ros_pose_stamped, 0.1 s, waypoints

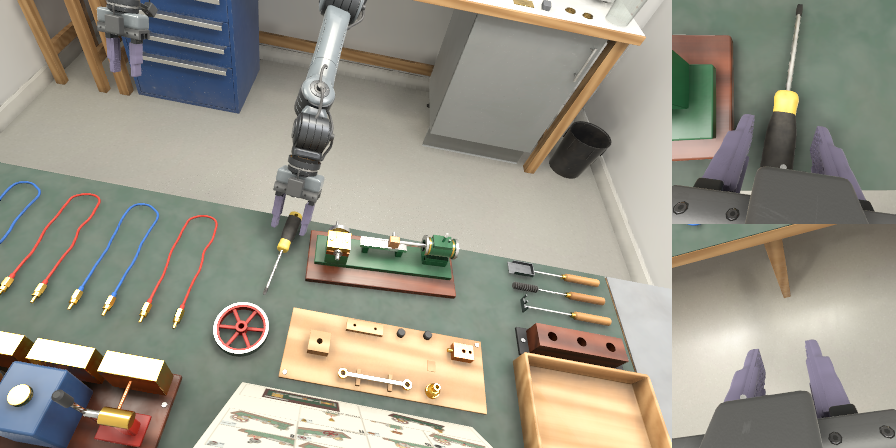R 358 -280 166, 42 0 -91, 0 -100 0, 40. L 607 187 43, 54 -5 -84, -9 -100 0, 55. Base. Camera 1140 293 768, -61 -1 -79, -18 98 13
right_pose: {position: {x: 0.3575, y: -0.2801, z: 0.1663}, orientation: {x: -0.976, y: 0.001, z: -0.216, w: 0.001}}
right_gripper: {position: 0.0399}
left_pose: {position: {x: 0.6073, y: 0.1867, z: 0.0430}, orientation: {x: 0.958, y: -0.041, z: 0.284, w: 0.012}}
left_gripper: {position: 0.0547}
base: {forward: 0.0000, left: 0.0000, turn_left: 0.000}

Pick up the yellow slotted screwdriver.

right_pose: {position: {x: 0.3577, y: -0.2794, z: 0.1664}, orientation: {x: -0.976, y: 0.004, z: -0.216, w: 0.003}}
left_pose: {position: {x: 0.6073, y: 0.1870, z: 0.0428}, orientation: {x: 0.958, y: -0.044, z: 0.283, w: 0.012}}
base: {forward: -0.0003, left: 0.0002, turn_left: 0.000}
